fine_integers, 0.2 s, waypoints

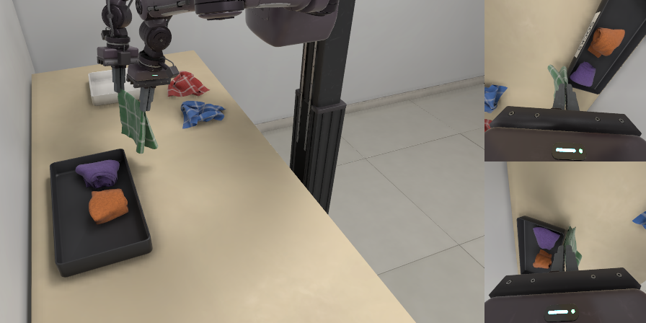R 545 -96 228, 17 18 -97, -91 -35 -22, 3. L 493 45 228, 25 -4 -97, 91 35 22, 3. Base. Camera 620 1109 803, -30 -75 -60, -93 37 0
54459,-9583,22814,-23902,16277,-495,323,49295,4495,22817,16684,23787,1588,251,0,0,0

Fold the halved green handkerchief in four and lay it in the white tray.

54649,-11876,23071,-22741,17499,-849,337,51100,2601,23098,17846,22652,1830,312,-5,-14,-4
